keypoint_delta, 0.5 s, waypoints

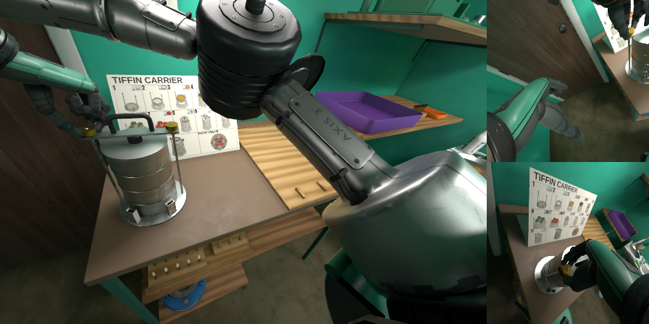R -291 195 305, 0 100 -1, 45 1 89, 17, tips 8 31 123, 25 61 125, 7 65 126, -10 40 59, -21 40 53. L -412 159 76, 0 100 0, 57 0 -82, 96, tips 15 12 123, 21 -106 124, 4 -106 125, -13 -107 122, -28 -104 102. Base. Head -35 29. Camera 440, 7 62 78, 99 -12 0

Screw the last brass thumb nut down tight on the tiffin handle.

R502500500512499512488499488t513524491i497489497m499485494r500501499l500501499 L501499500500501499500501499 B500500500 E501500
